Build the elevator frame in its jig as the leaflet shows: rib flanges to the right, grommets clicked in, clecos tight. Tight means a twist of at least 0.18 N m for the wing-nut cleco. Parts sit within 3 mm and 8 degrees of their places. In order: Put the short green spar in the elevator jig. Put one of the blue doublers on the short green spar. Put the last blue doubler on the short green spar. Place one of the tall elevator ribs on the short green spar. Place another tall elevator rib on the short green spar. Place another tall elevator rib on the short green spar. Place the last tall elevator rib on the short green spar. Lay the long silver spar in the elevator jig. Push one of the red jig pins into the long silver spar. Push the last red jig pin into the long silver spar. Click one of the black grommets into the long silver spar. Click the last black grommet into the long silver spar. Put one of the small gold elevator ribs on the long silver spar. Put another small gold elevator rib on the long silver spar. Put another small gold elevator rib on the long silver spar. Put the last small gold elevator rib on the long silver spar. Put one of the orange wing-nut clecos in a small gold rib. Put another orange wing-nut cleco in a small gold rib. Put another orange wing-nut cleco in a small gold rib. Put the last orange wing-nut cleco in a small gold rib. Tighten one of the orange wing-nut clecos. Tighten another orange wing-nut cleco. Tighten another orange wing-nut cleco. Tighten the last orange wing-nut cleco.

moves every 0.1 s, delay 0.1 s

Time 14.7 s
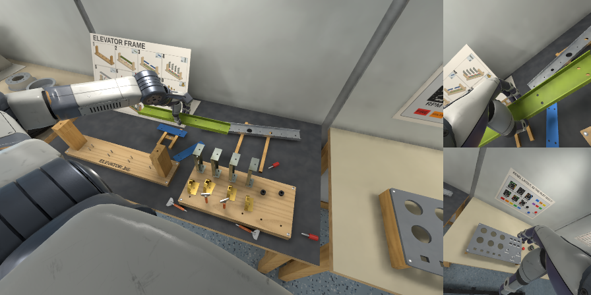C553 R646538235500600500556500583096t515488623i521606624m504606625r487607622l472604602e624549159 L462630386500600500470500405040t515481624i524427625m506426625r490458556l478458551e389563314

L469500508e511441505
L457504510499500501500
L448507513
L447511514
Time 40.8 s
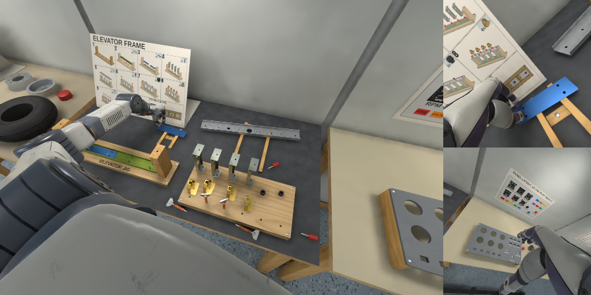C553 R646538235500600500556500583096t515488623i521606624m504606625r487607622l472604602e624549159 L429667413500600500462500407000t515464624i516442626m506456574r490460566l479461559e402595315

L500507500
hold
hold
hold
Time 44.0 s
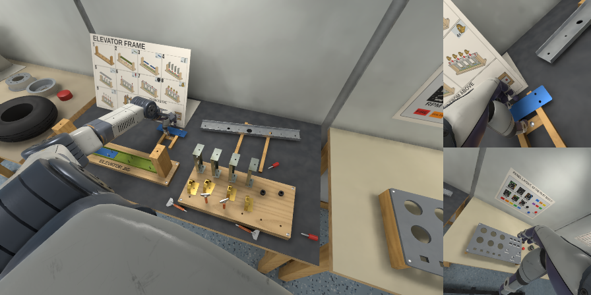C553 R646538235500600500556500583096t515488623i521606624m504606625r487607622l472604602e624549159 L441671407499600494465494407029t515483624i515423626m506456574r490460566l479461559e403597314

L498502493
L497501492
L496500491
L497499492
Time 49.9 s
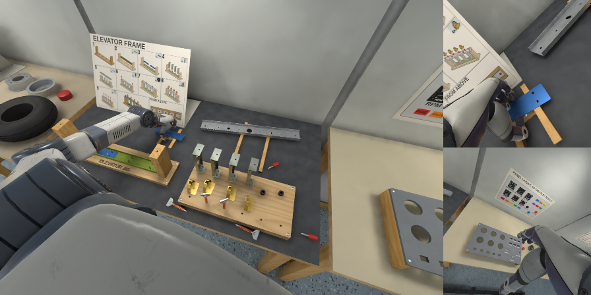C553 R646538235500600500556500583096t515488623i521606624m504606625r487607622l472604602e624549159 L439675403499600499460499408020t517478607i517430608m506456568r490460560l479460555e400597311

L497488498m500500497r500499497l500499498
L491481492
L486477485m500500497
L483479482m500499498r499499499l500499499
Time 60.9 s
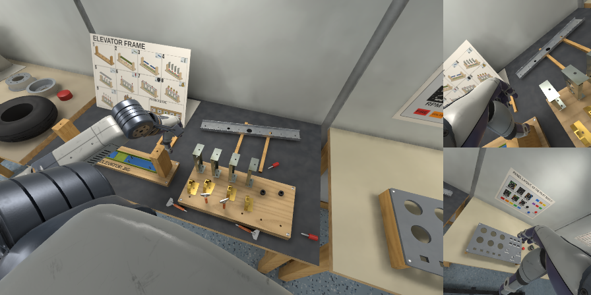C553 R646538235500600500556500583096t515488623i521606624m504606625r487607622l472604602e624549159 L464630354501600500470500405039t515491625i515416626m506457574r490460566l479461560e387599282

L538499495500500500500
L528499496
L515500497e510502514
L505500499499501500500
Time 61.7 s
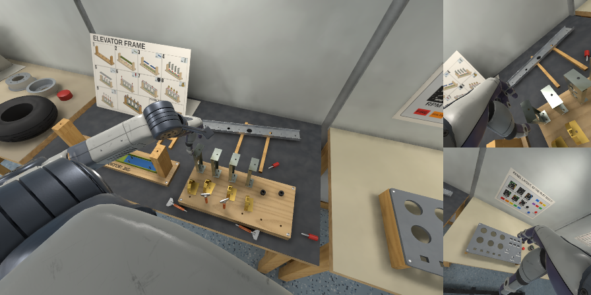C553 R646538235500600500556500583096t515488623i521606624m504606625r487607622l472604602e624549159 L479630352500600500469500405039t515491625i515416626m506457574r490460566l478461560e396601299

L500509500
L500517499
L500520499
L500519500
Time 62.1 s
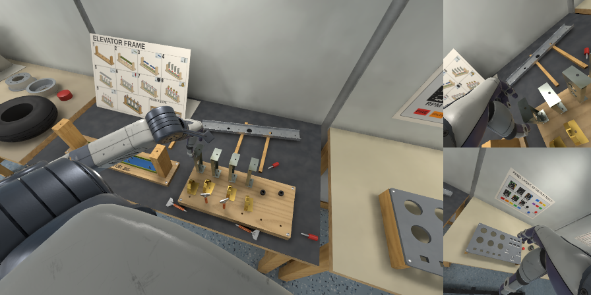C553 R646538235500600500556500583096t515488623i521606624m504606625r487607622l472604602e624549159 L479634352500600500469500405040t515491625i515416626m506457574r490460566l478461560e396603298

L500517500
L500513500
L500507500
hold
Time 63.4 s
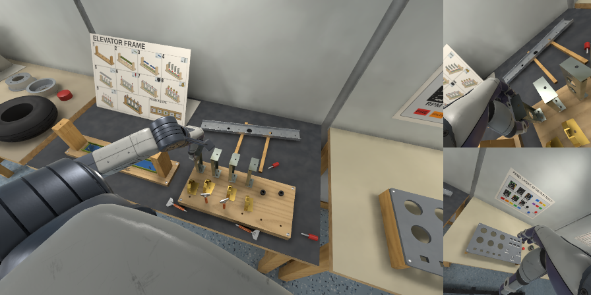C553 R646538235500600500556500583096t515488623i521606624m504606625r487607622l472604602e624549159 L479641352500600500469500405029t515484625i515423626m506457574r490460566l478461560e396605294

Lt501487498i502513498m500500497r500500497l501500497
Lt501482497i502517497
Lm500500497r500500497
Lt501482496i501518496m500500497r500500497l501500498
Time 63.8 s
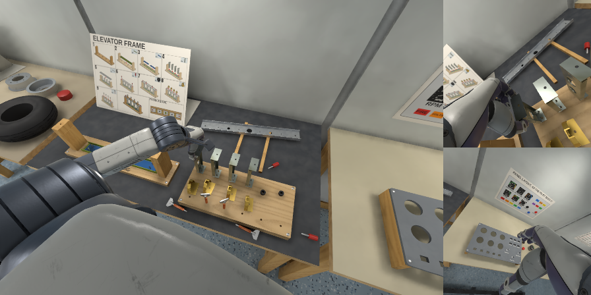C553 R646538235500600500556500583096t515488623i521606624m504606625r487607622l472604602e624549159 L479641352500600500469500405027t515483624i516425625m506457572r490460563l479461557e396605294

Lm500500497r500500497l500500498
Lm500500497r500500497l500500498
Lt501482497m500500497r500500497l500500498
hold
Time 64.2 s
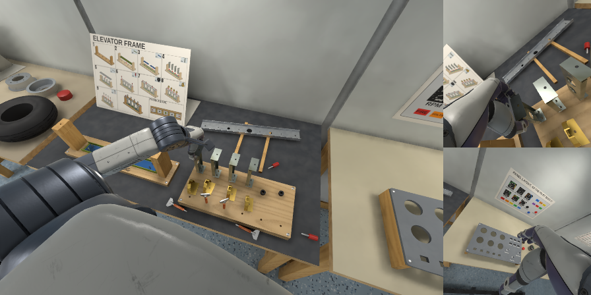C553 R646538235500600500556500583096t515488623i521606624m504606625r487607622l472604602e624549159 L479641352500600500469500405027t515482624i514425625m506456568r490460560l479461555e396605294

L500495500m500500497r500499498l500499498
L499488500
L498482500
L496477500m500499498r499499498l500499499
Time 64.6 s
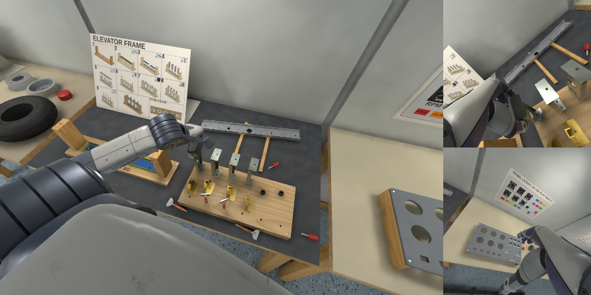C553 R646538235500600500556500583096t515488623i521606624m504606625r487607622l472604602e624549159 L479638352500600500469500405027t515483624i514425625m506456565r491459558l479460553e396604295

L490469500
L484461500
L478454500r500498499l500499499
L473452500
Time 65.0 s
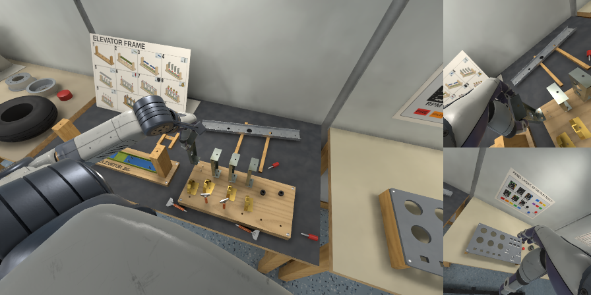C553 R646538235500600500556500583096t515488623i521606624m504606625r487607622l472604602e624549159 L473623352500600500470500405027t515483624i514425625m506455563r490459556l478459552e392599297

L465457502
L458465505
L451476507
L446485509
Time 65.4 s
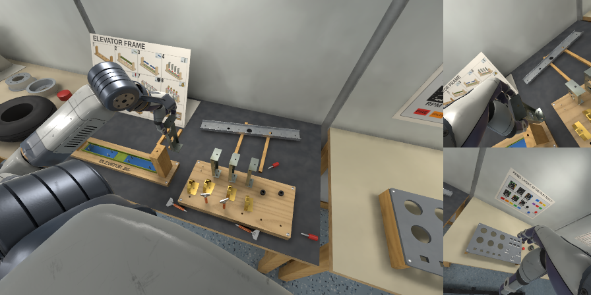C553 R646538235500600500556500583096t515488623i521606624m504606625r487607622l472604602e624549159 L458606353501600500469500405027t515483624i514425625m506455563r490457556l478458551e388596292

L444493510500500501500
L444498510
L445503511
L445507512
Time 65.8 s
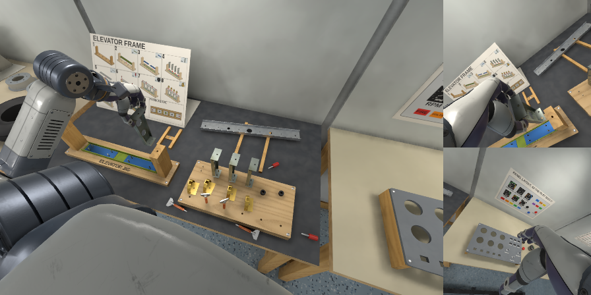C553 R646538235500600500556500583096t515488623i521606624m504606625r487607622l472604602e624549159 L434603357500600500469500405027t515483624i514425625m506455563r490457556l478458551e389602280

L446510513
L446514513
L448517514
L448519514
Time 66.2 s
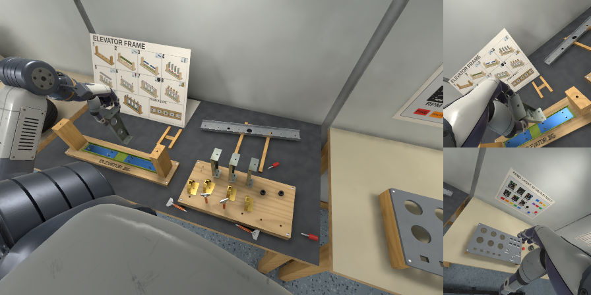C553 R646538235500600500556500583096t515488623i521606624m504606625r487607622l472604602e624549159 L411608363500600500469500405027t515483624i514425625m506455563r490457556l478458551e389604274

L449521515
L451523515
L451524515
L452525515
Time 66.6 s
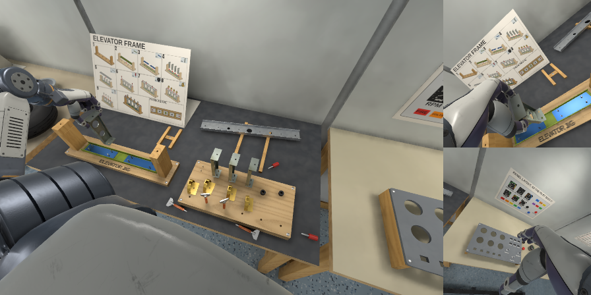C553 R646538235500600500556500583096t515488623i521606624m504606625r487607622l472604602e624549159 L389618369500600499469500405027t515483624i514425625m506455563r490457556l478458551e389604274

L452526516
L453526516
L455525515
L459523514
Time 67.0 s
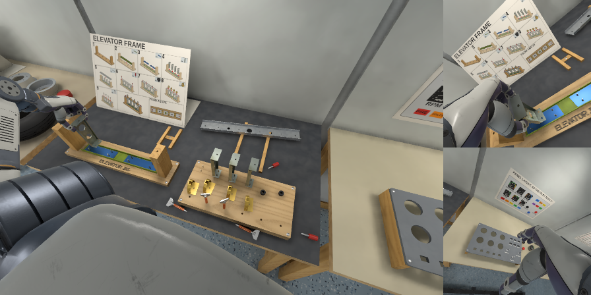C553 R646538235500600500556500583096t515488623i521606624m504606625r487607622l472604602e624549159 L368629375501600500469500405027t515483624i514425625m506455563r490457556l478458551e388601280

L467519512
L476513509
L487506505t500482497
hold
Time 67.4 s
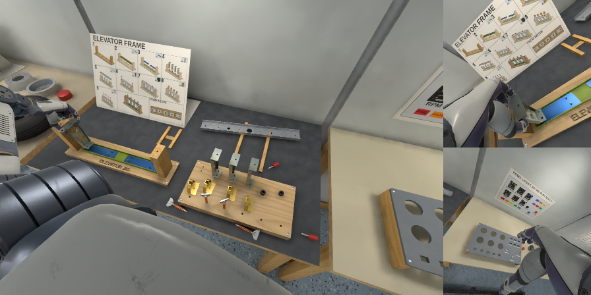C553 R646538235500600500556500583096t515488623i521606624m504606625r487607622l472604602e624549159 L355637379501600500469500405027t515483624i514425625m506455563r490457556l478458551e387596288

hold
hold
hold
L500503501
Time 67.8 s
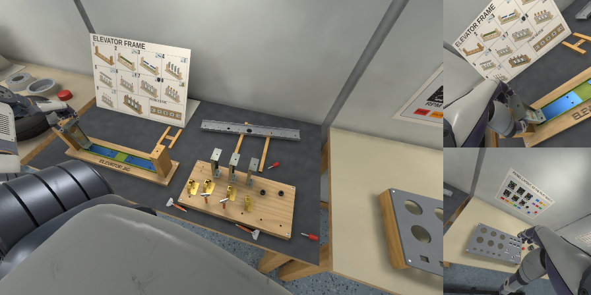C553 R646538235500600500556500583096t515488623i521606624m504606625r487607622l472604602e624549159 L355637379500600500469500405027t514483624i514425625m506455563r490457556l478458551e387596289

L500505501
L500506500
L501506500
L501505500
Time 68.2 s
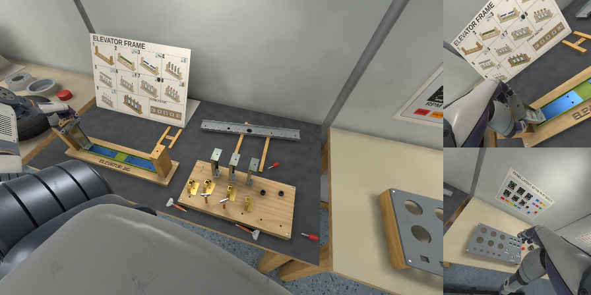C553 R646538235500600500556500583096t515488623i521606624m504606625r487607622l472604602e624549159 L355639380500600500469500405027t514483624i514425625m506455563r490457556l478458551e388597289

L500505500
L500506500
L501506500
L501505501
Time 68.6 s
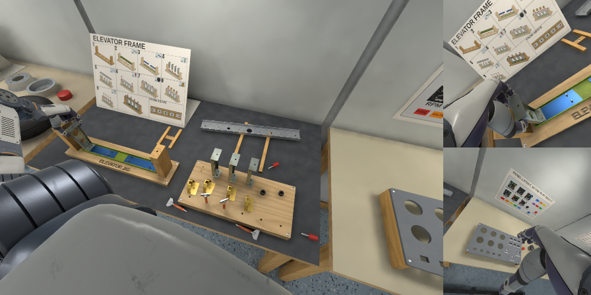C553 R646538235500600500556500583096t515488623i521606624m504606625r487607622l472604602e624549159 L355641380500600500469500405027t514483624i514425625m506455563r490457556l478458551e388597289

L500503501
L500501500
hold
hold
L500501500499501500500t501483497i502516497
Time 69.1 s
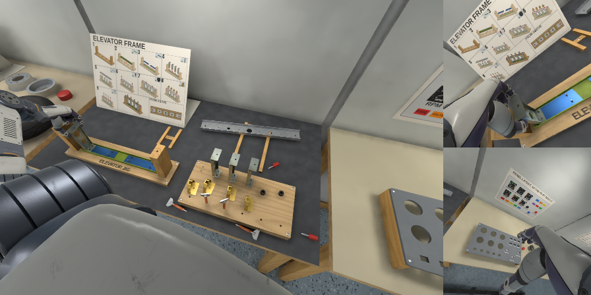C553 R646538235500600500556500583096t515488623i521606624m504606625r487607622l472604602e624549159 L355642380500600500469500405027t514483624i514425625m506455563r490457556l478458551e389598290

Lt501493499i501507499
L500500500500500500500t500501500i500499500
Lt500503500i500497500
Lt500504500i500496500
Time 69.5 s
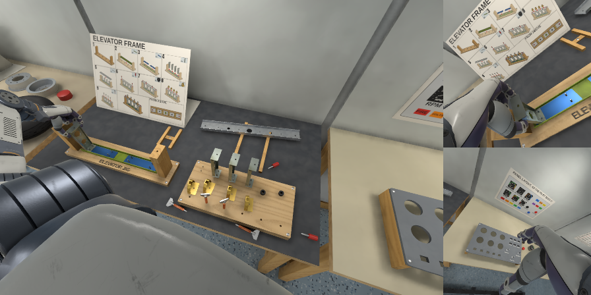C553 R646538235500600500556500583096t515488623i521606624m504606625r487607622l472604602e624549159 L355642380500600499469499405029t514484624i514423625m506455563r490457556l478458551e388597290

Lt500507500i500493500m500501504r500501502l500501501
Lt501505500m500500506r500502506l501502505
Li501497500m500500506r500501505l500501503
Lt501500500m500500506r500501503l501502505
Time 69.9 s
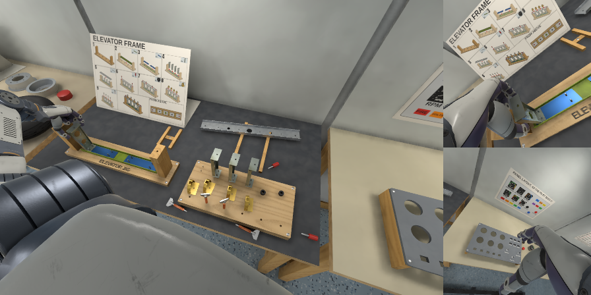C553 R646538235500600500556500583096t515488623i521606624m504606625r487607622l472604602e624549159 L355642380500600499469499405039t514490624i514416625m506456568r490459559l478460554e388597290

Lm500501505r500500502l500501504
Lr500500502
Lm500500502r500500502
Lr500500502l501500502
Lr500500502l501500501
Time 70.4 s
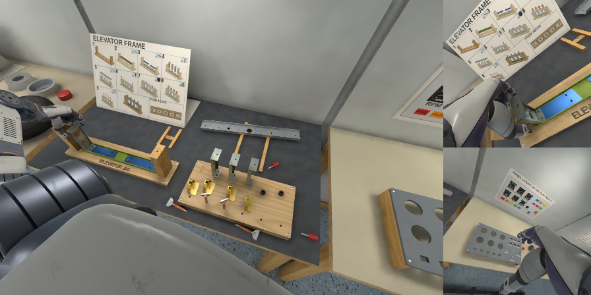C553 R646538235500600500556500583096t515488623i521606624m504606625r487607622l472604602e624549159 L355642380500600499469499405038t515490624i515417625m506457573r490459563l478461558e389597290

L501492500r500500502
L504481499e494494494
L517477496r500501501
L534480491t500501500i500499500r500501501
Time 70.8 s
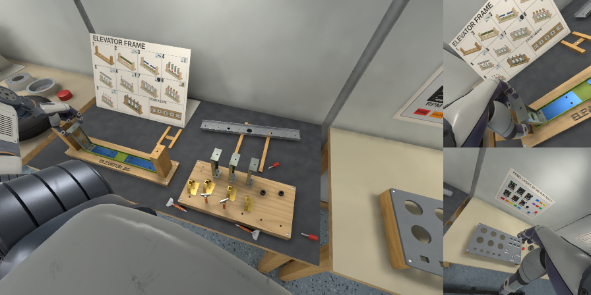C553 R646538235500600500556500583096t515488623i521606624m504606625r487607622l472604602e624549159 L357637379500600499469499405038t515490624i515417625m506456574r490459565l479461559e388596289

L546483488
L550484487
L552485487
L552486487
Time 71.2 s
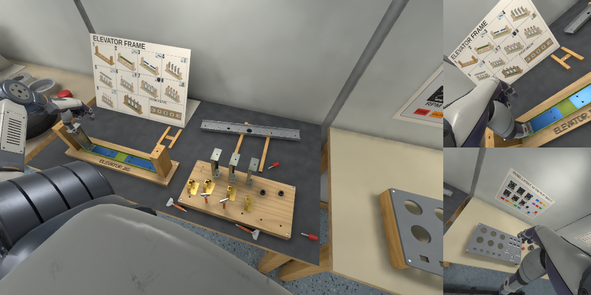C553 R646538235500600500556500583096t515488623i521606624m504606625r487607622l472604602e624549159 L376630375499600500469499405039t515490624i515416625m506456574r490460566l479461559e388602279

L551487487
L552488488
L553489488
L553491488
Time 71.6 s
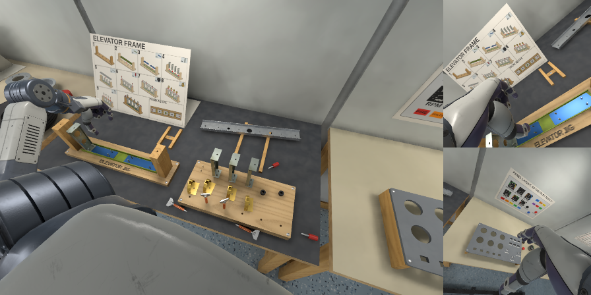C553 R646538235500600500556500583096t515488623i521606624m504606625r487607622l472604602e624549159 L398624369499600500469499405039t515490624i515416625m506456574r490460566l479461559e391606272

L553493488
L553495488
L553497488
L553499489
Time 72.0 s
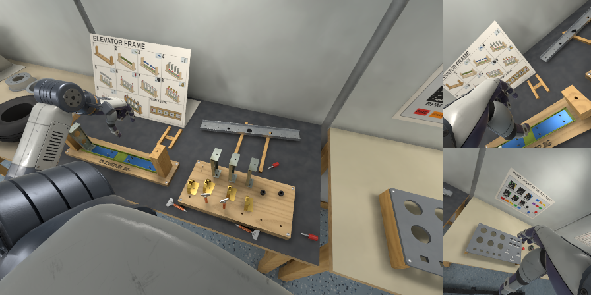C553 R646538235500600500556500583096t515488623i521606624m504606625r487607622l472604602e624549159 L421622364499600499469499405039t515490624i515416625m506456574r490460566l479461559e393609271

L553501489
L553502488
L553504488
L553505488
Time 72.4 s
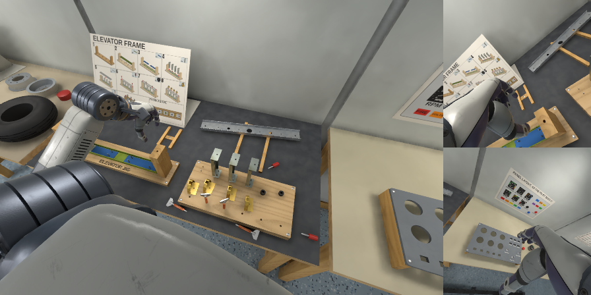C553 R646538235500600500556500583096t515488623i521606624m504606625r487607622l472604602e624549159 L444622359499600499469499405039t515490624i515416625m506456574r490460566l479461559e395611275

L553506488
L553507488
L553508487
L552508487
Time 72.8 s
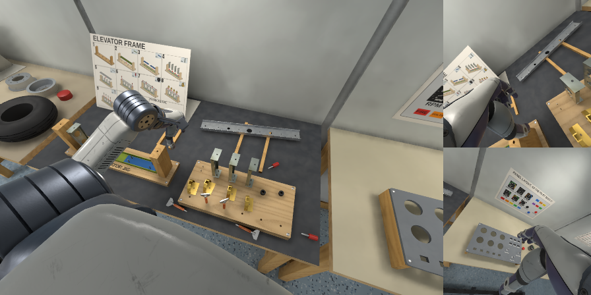C553 R646538235500600500556500583096t515488623i521606624m504606625r487607622l472604602e624549159 L467625354499600499469499405039t515490624i515416625m506456574r490460566l479461559e400613284

L551508487
L548509488
L540508490
L530506493
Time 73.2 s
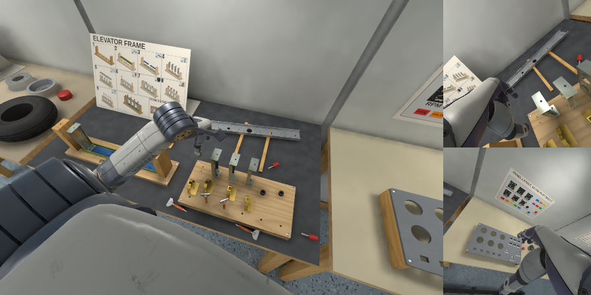C553 R646538235500600500556500583096t515488623i521606624m504606625r487607622l472604602e624549159 L488628349499600500469499405039t515490624i515416625m506456574r490460566l479461559e412619295

L518503495
L507501498
L500500500501500500500
hold
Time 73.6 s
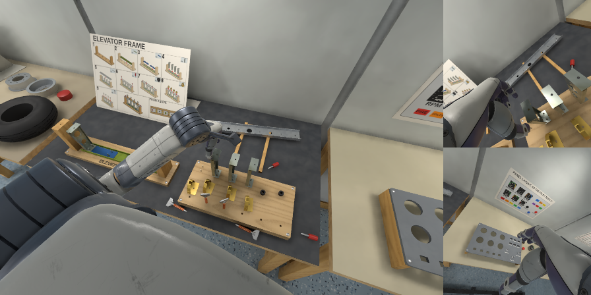C553 R646538235500600500556500583096t515488623i521606624m504606625r487607622l472604602e624549159 L494630347499600500469499405039t515490624i515416625m506456574r490460566l479461559e419622298

L500500499
hold
L501507500
L500515500499499499500
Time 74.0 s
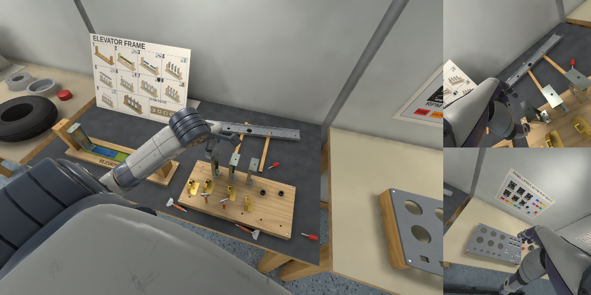C553 R646538235500600500556500583096t515488623i521606624m504606625r487607622l472604602e624549159 L494630347499600500469500405039t515490624i515416625m506456574r490460566l479461559e419622298

L500519499
L500519499
L500518500
L500515501
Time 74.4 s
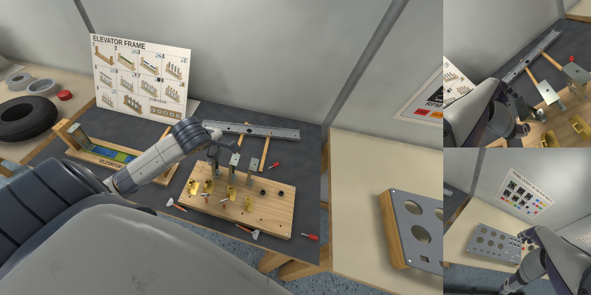C553 R646538235500600500556500583096t515488623i521606624m504606625r487607622l472604602e624549159 L494638347500600499470499405039t515490624i515416625m506456574r490460566l479461559e417623294

L500509500
L500503500
hold
Lt500498500i500503500
Lt500495500i500505500
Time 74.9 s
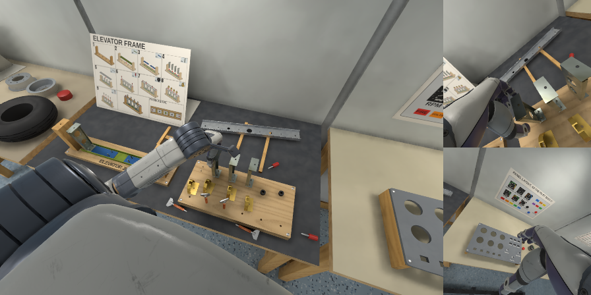C553 R646538235500600500556500583096t515488623i521606624m504606625r487607622l472604602e624549159 L494641347500600499470500405039t515490624i515416625m506456574r490460566l479461559e416623291

Li500505500
Lt500496500i500505500
Lt500497500i500505500
Lt500497500i500505500
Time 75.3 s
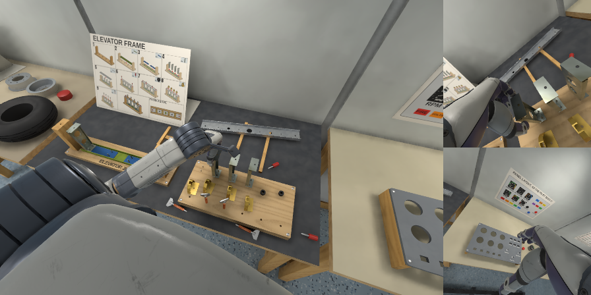C553 R646538235500600500556500583096t515488623i521606624m504606625r487607622l472604602e624549159 L494641347500600499470500405031t515486624i515422625m506456574r490460566l479461559e416624291

Lt500496500i500505500
hold
Lt501490499i501509499m500500498r500499498l500500498
Lt501483497i501516497m500500497r500500497
Lm500500497l501500497
Lt501482497i502519496m500500497r500500497
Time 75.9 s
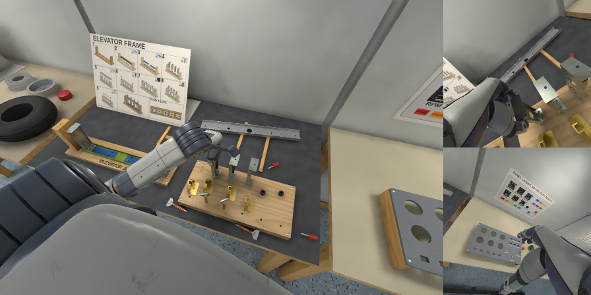C553 R646538235500600500556500583096t515488623i521606624m504606625r487607622l472604602e624549159 L494641347500600499470500405028t515483624i515425626m506456572r490459564l479461558e416623291

Lm500500497r500500497l501499498
Lm500500497r500500497l500500498
Lt501482497m500500497r500500497l500500498
hold
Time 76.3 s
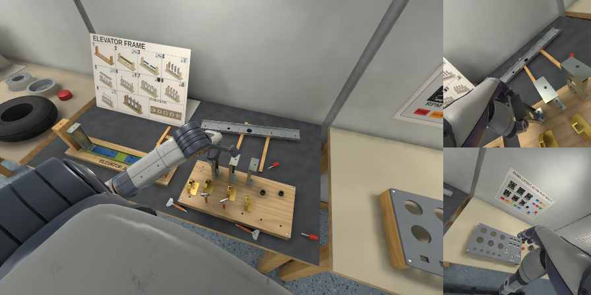C553 R646538235500600500556500583096t515488623i521606624m504606625r487607622l472604602e624549159 L494641347500600499470500405027t515483624i515425625m506456568r490460561l479460555e416623291

L500496500m500500497r500499497l500499498
L500491500
L498485501
L495483502m500499498r499499498l500499498
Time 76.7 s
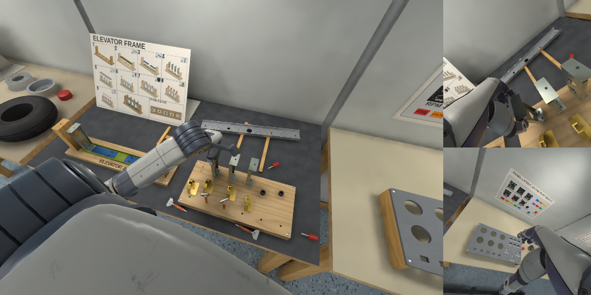C553 R646538235500600500556500583096t515488623i521606624m504606625r487607622l472604602e624549159 L494639347500600499470500405027t515483624i515425625m506456565r490459558l479460553e417623292

L484482507
L471482513
L461481517r500498499
L456480520
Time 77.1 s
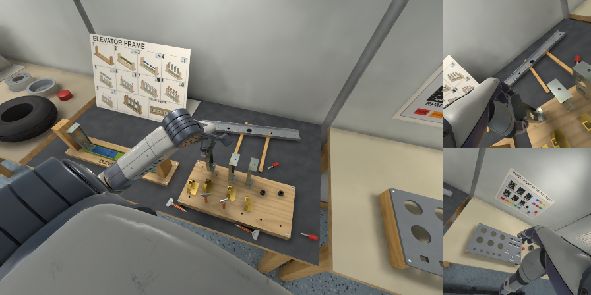C553 R646538235500600500556500583096t515488623i521606624m504606625r487607622l472604602e623549159 L487632350500600500470500405028t515483624i515425625m506455563r490458556l478459551e412620294

L454479521
L454478521
L455477522
L456477523500500501500
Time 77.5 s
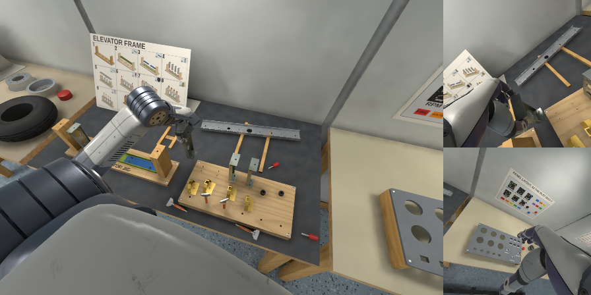C553 R646538235500600500556500583096t515488623i521606624m504606625r487607622l472604602e624549159 L468623359501600499470500405028t515483624i515425625m506455563r490457556l478459551e401612292

L457475524
L459474525
L457480523
L453491518
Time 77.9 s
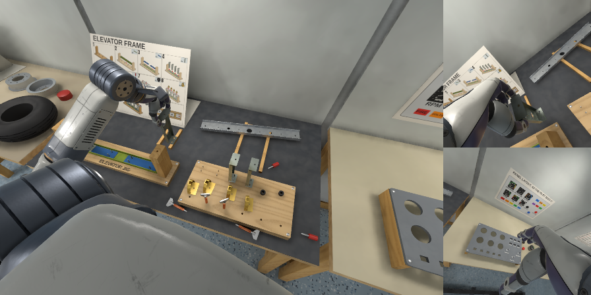C553 R646538235500600500556500583096t515488623i521606624m504606625r487607622l472604602e624549159 L450612369500600499469499405028t515483624i515425625m506455563r490457556l478459551e396606293

L450504511
L448513506
L448519501
L449522500
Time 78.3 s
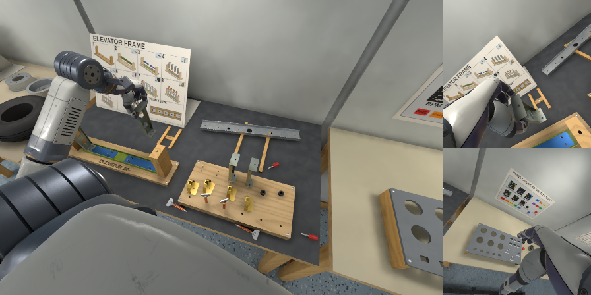C553 R646538235500600500556500583096t515488623i521606624m504606625r487607622l472604602e624549159 L429612374500600499469499405028t515483624i515425625m506455563r490457556l478459551e394606287

L451524499500500501500
L451525498
L451525497
L451525497
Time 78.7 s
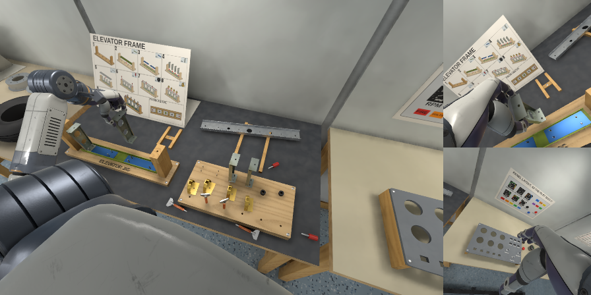C553 R646538235500600500556500583096t515488623i521606624m504606625r487607622l472604602e624549159 L407622374500600499469499405028t515483624i515425625m506455563r490457556l478459551e394609279

L453524497
L455522497
L463519498
L472514499
